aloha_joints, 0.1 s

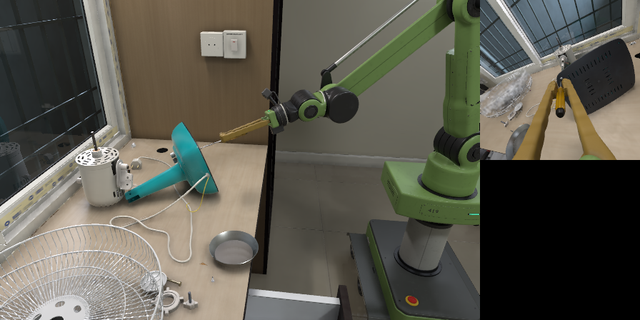R joints 69 18 127 -7 18 -157, 347 -810 206, 30 -90 -31, -94 -23 -24, 9. Torso joints 14. Camera 1252 -644 606, -88 -12 -46, -13 99 0
[1.203, 0.313, 2.215, -0.119, 0.316, -2.745, 0.10, 0.014]

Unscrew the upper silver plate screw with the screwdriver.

[1.207, 0.311, 2.216, -0.106, 0.317, -2.338, 0.00, 0.014]
